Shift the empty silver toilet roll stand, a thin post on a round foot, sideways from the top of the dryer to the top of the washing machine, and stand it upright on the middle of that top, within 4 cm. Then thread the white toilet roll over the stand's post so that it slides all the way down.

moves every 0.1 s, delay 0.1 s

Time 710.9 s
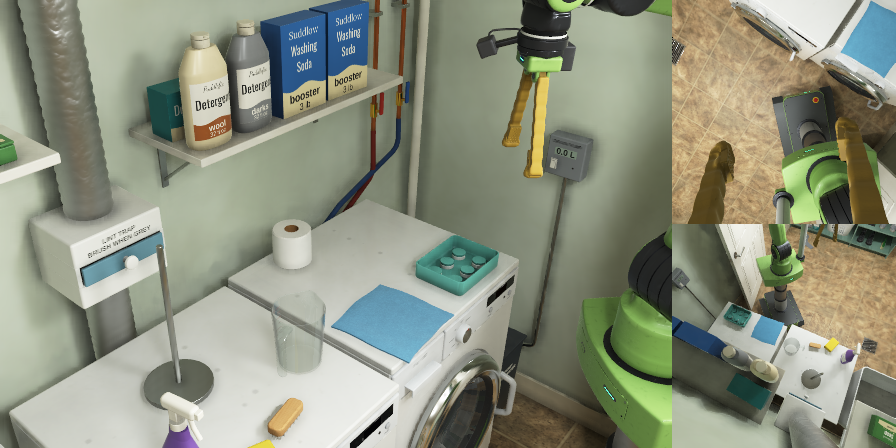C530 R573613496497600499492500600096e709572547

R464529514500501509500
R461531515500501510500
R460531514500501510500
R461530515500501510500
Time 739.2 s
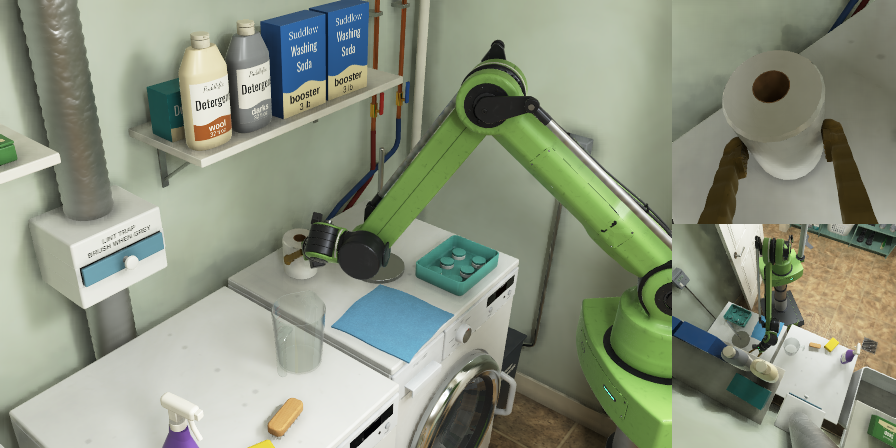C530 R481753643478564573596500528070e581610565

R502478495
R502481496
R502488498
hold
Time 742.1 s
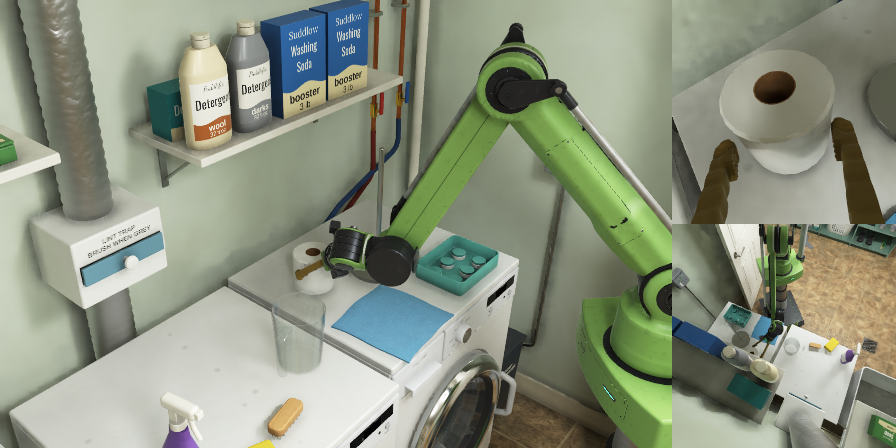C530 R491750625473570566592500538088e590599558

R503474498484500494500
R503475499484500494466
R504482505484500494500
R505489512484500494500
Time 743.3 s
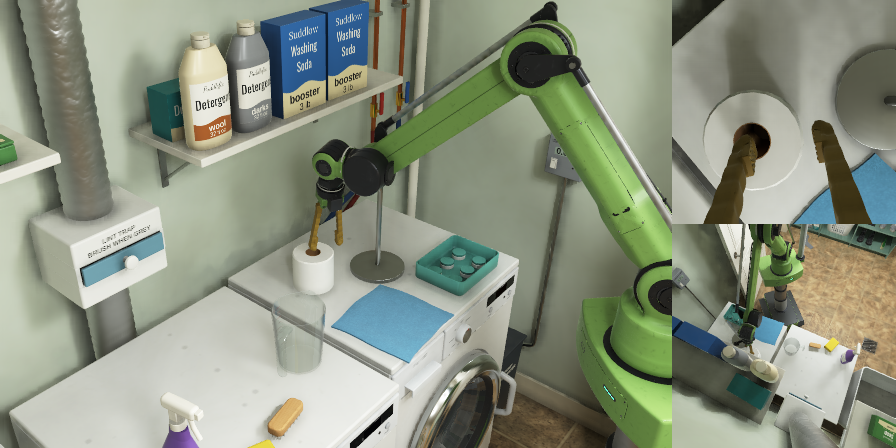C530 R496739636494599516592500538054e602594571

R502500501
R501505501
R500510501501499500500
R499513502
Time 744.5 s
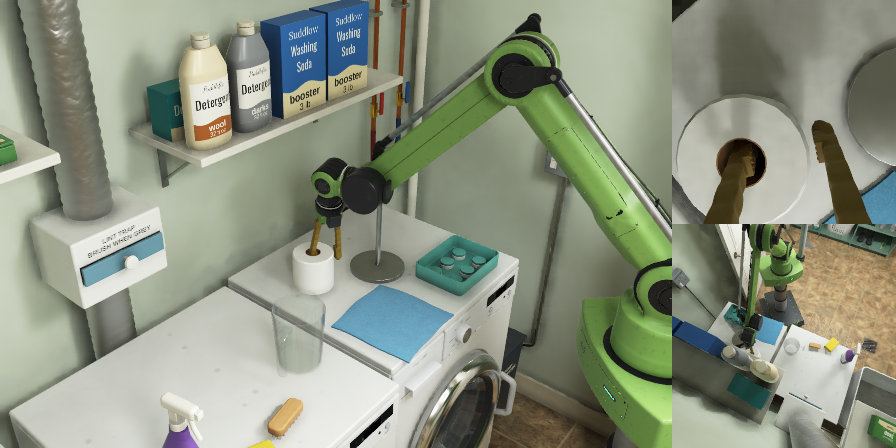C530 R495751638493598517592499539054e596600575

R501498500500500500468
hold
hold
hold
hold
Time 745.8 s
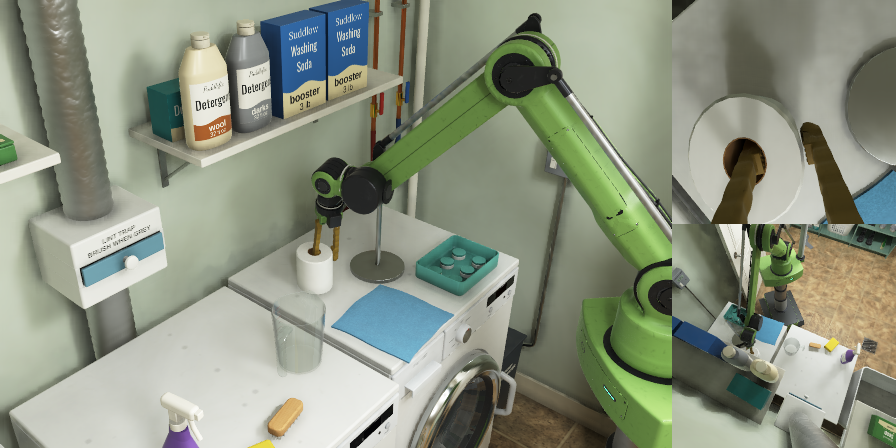C530 R495751638493598517592500539032e596600575

R501492499500500501500
R501484498499501501500
R502480497
R501483498
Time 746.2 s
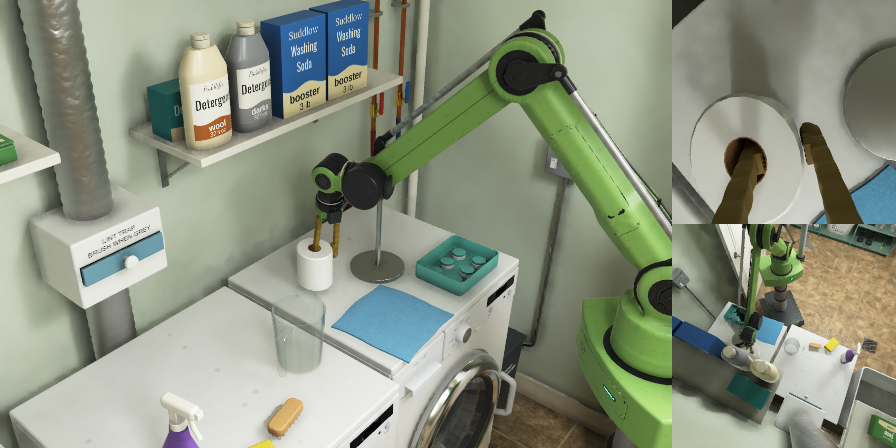C530 R495747637493598516592500538031e598598574

R501490499
R501495500
hold
R501499500
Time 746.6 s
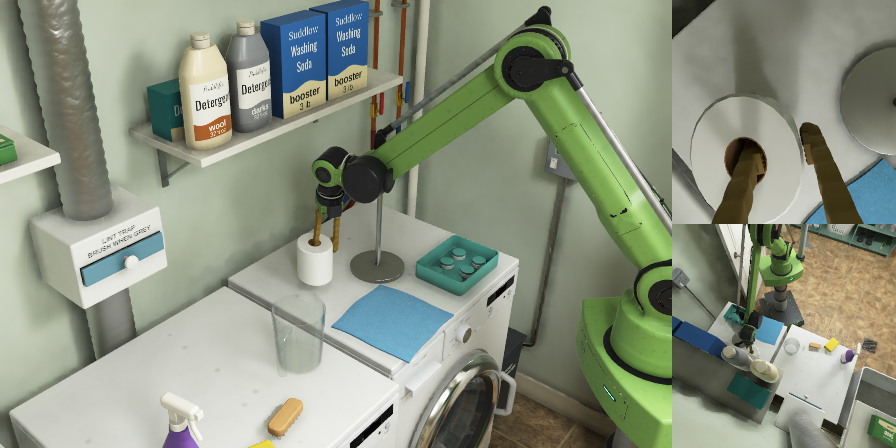C530 R495743637493598516592500538031e600596573

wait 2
R505487500500499500500
R509474501501498500500
R513460501501498500500
R515453502500497500500
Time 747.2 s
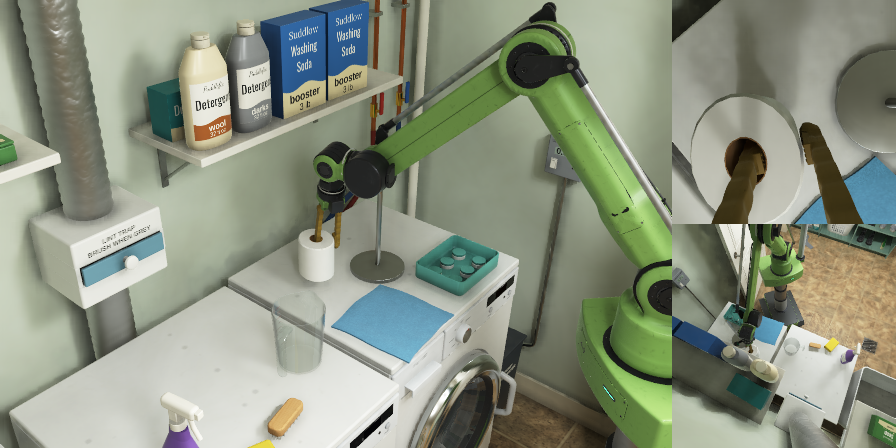C530 R497738637493598516592500540031e603593571

R517448502500497500500
R517447502500497500500
R516447501500497500500
R517447501500498500500
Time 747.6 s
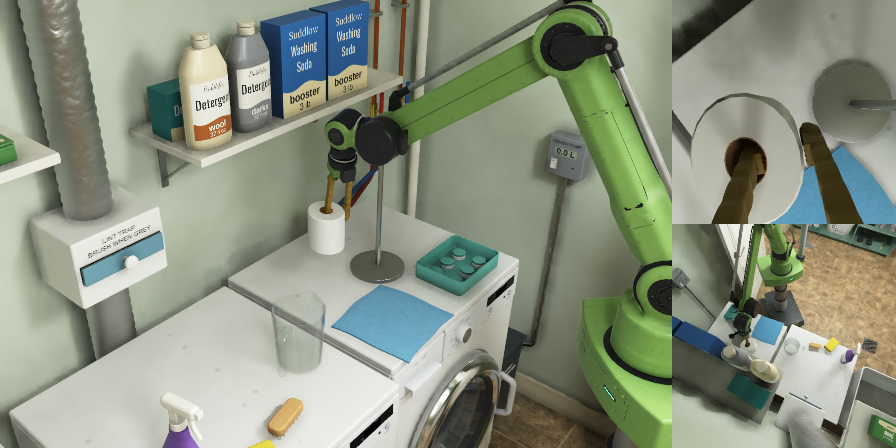C530 R503717638493598516590500544031e616583565

R518446502500498501500
R517447502500497501500
R517448502501497500500
R517448502501497500500
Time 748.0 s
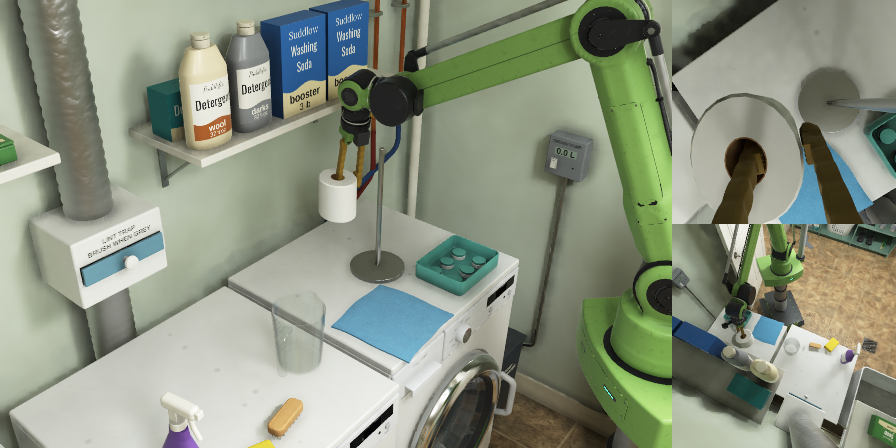C530 R510694638491599515588501547031e630575559

R517447501500497500500
R517447502500497500500
R517447502500497500500
R518449504501497500500
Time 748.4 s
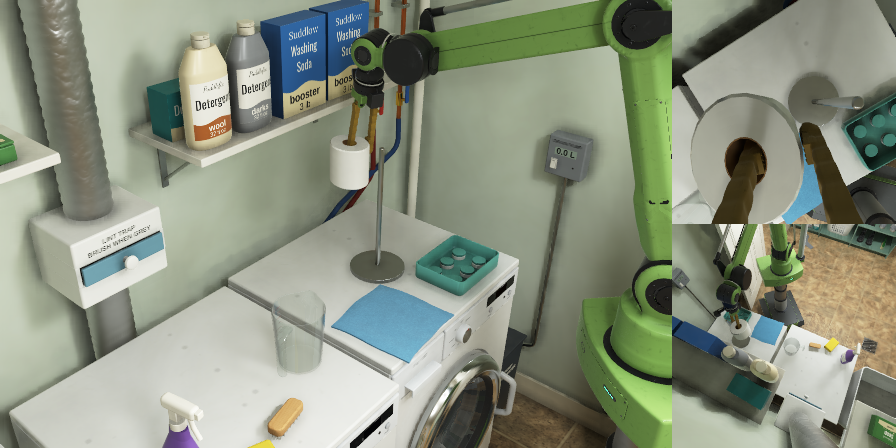C530 R517671639491599515586500551031e641571553

R523455513501496500500
R527463523500494500500
R530479534500493500500
R529494539500493500500
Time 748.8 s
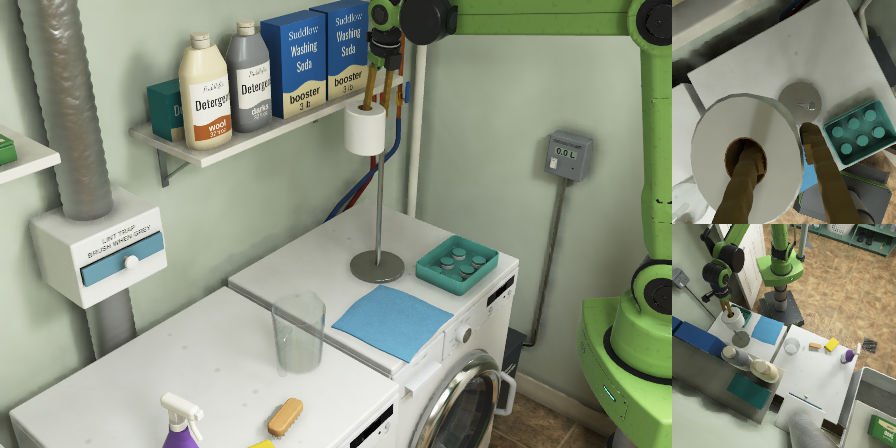C530 R526652644490598514582500557031e649569549

R523501533500495500500
R517501524501496500500
R509500512
hold
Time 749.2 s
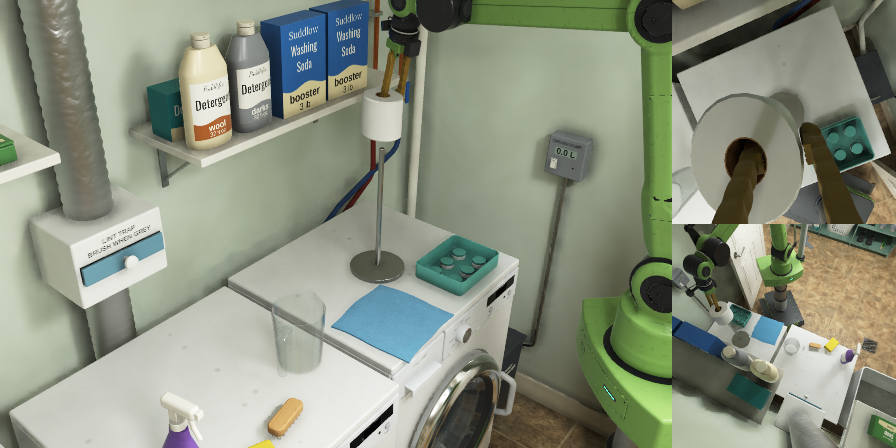C530 R535651658488598513577501564031e650569552

hold
hold
R502508499499500500500
R501516498
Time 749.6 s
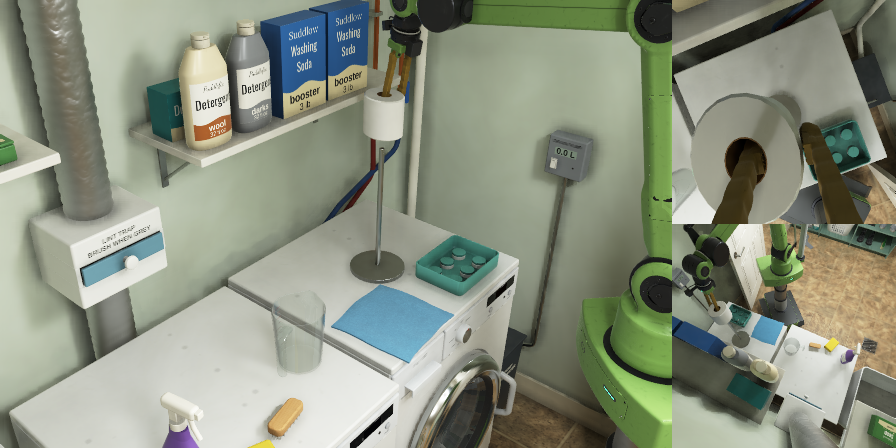C530 R536651659489598514577500564031e650569553

R500519499
R501517499
R502516499
R502516500
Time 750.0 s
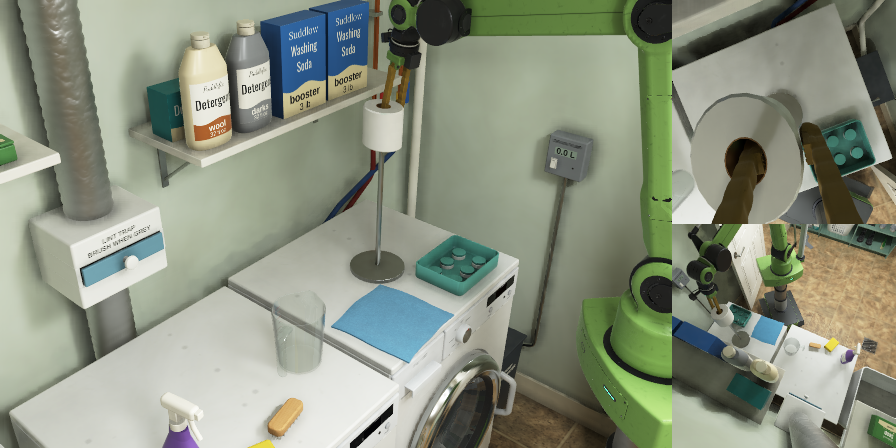C530 R535659658489598513577500564031e649569554

R502516500
R502516500
R502516500
R501516500
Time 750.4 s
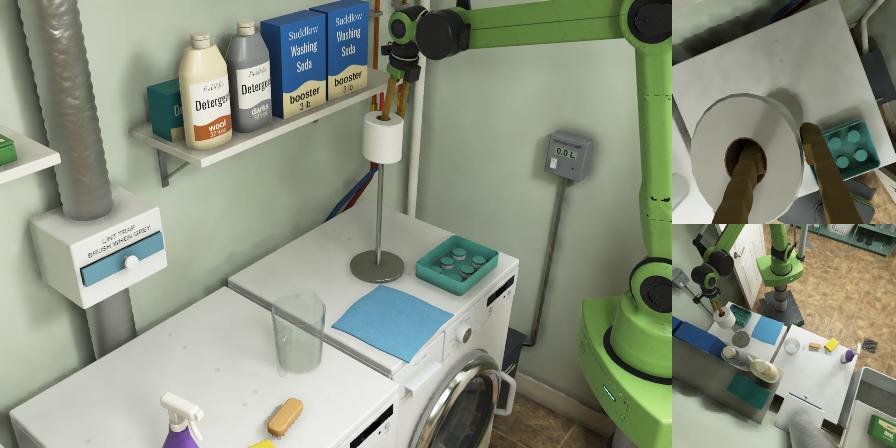C530 R536668658489598513577500564031e647570555

R501515501
R502513500
R502507500
hold
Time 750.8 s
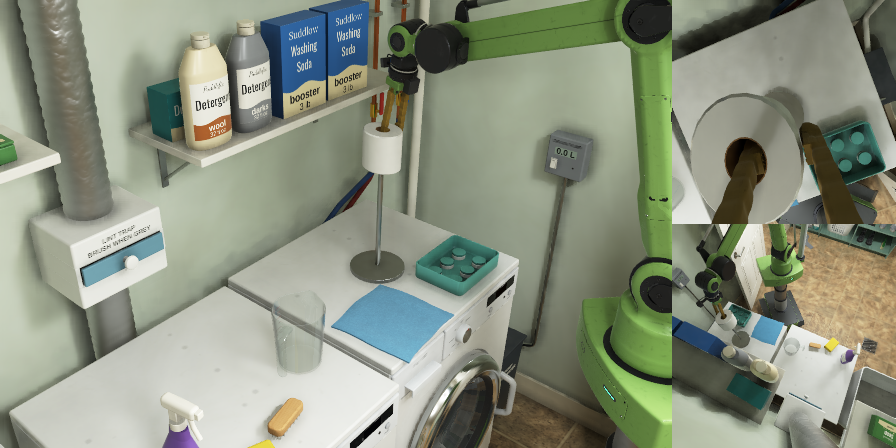C530 R536674658489598513577500564031e646570556

hold
hold
R502499500500500499521
hold
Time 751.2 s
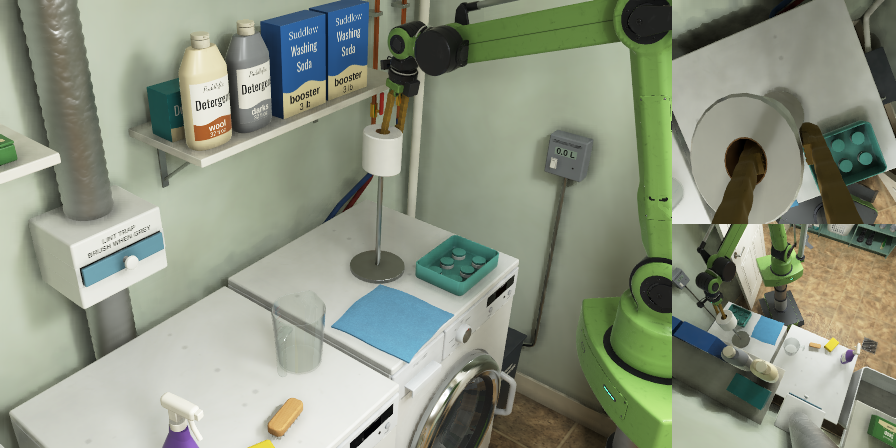C530 R536674658489598513577500564031e646570556

hold
hold
hold
hold
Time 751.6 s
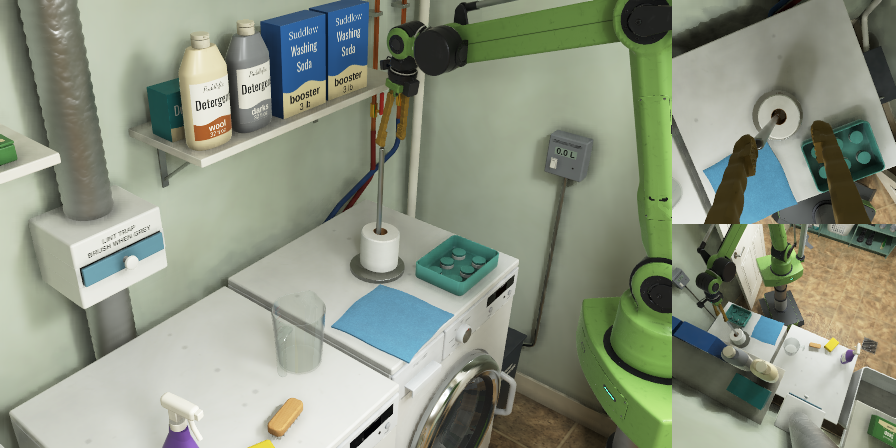C530 R536674658490599513577499564052e646570556

R502494500
R503484498
R508476492500500500540
R516472483500500500540
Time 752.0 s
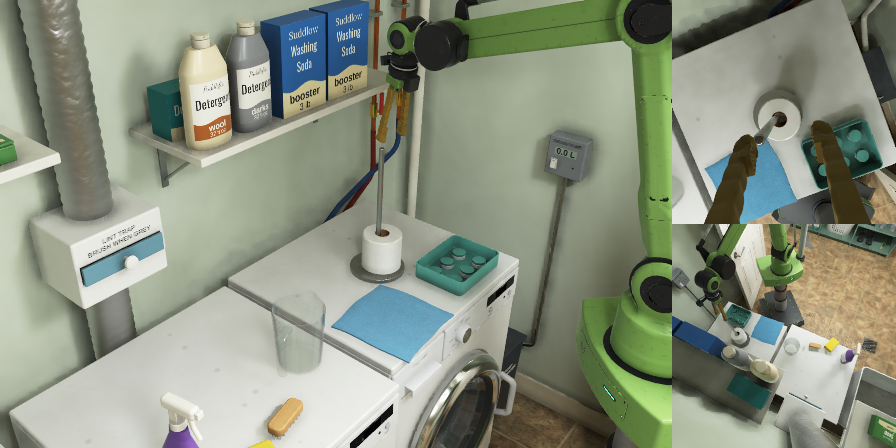C530 R536670657490599513577499564052e647570555

R522474475500500501540
R525479471500500501540
R524485473500500500533
R519489479
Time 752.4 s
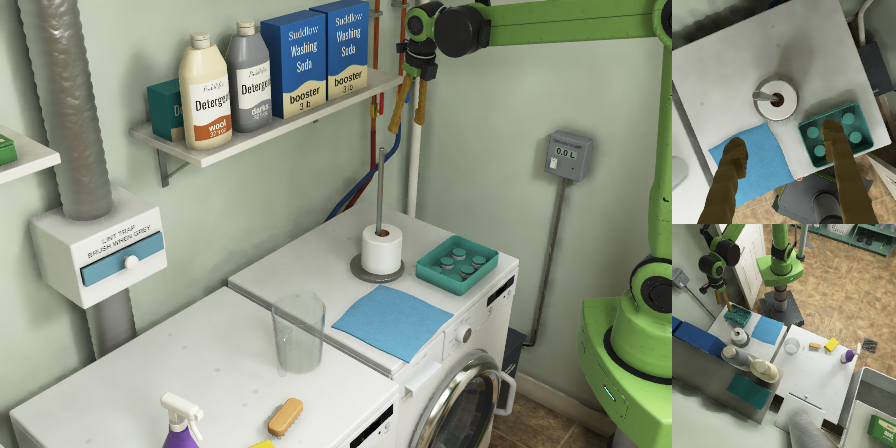C530 R546660645489598514577500564080e660566542

R512493488
R506497496
R502499500
hold
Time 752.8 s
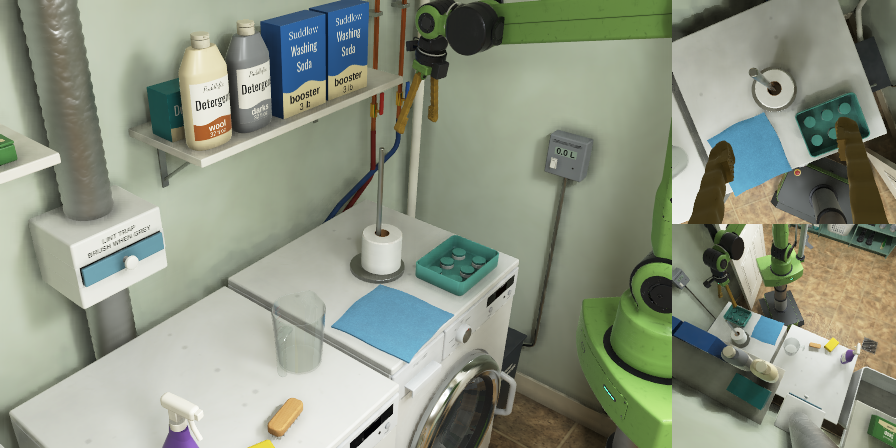C530 R549658641489598514577500564096e663566539

hold
hold
hold
hold
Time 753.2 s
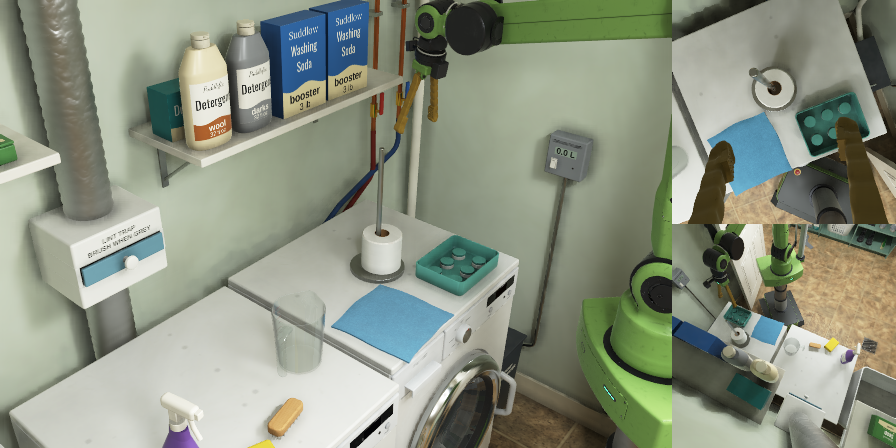C530 R549658641489599513577500564096e663566539

hold
hold
hold
hold
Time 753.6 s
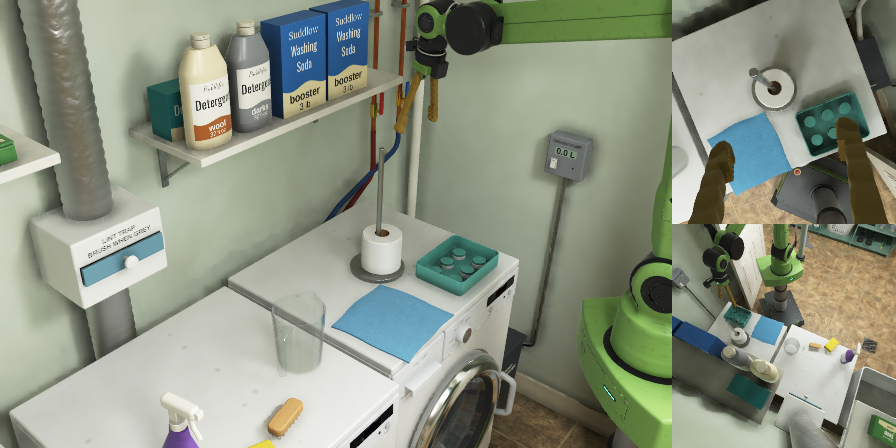C530 R549658641489599513577500564096e663566539

done
